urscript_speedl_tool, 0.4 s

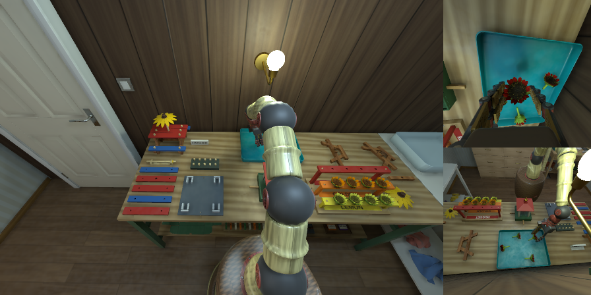R 252 801 787, 30 94 16, -13 -13 98, 57. Base. Camera 927, 0 75 67, 100 0 0

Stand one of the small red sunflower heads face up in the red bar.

speedl(in_tool([-0.146, -0.177, -0.043, 0.07, 0.41, 0.08]), a=5)
rq_move(154)
set_base([0.000, 0.000, 0.000])
